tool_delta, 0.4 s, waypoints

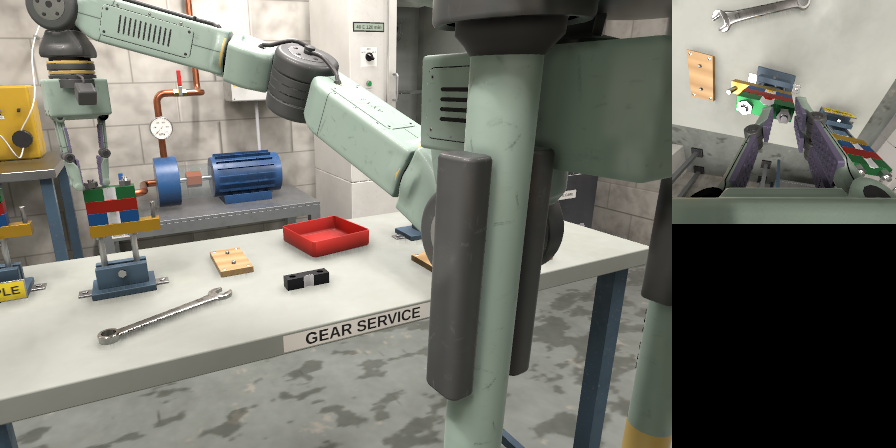R -395 135 751, 0 100 0, -79 0 -61, 27. Base. Camera 336, -1 29 96, 100 2 0

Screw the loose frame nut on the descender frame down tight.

R499498501500500392500
